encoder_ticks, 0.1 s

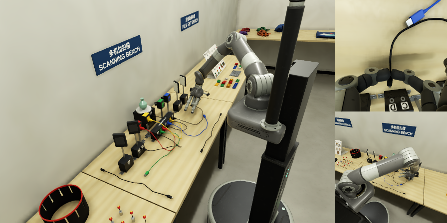R joints 44 64 27 86 -33 40 -125, 634 -211 44, 10 18 -98, -21 96 15, 0, tips 0 -14 158, 30 116 163, 0 9 160, -30 117 164. Torso joints 877. Base. Camera -272 1027 956, 60 -60 -52, -74 -67 -8
2554,2778,2359,3032,1672,2507,627,0,0,-14,158,30,116,163,0,9,160,-30,117,164,877,0,0,2048

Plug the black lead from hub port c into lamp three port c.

2515,2769,2354,3056,1679,2480,680,0,0,-11,156,30,116,163,0,4,158,-30,117,164,877,0,0,2048
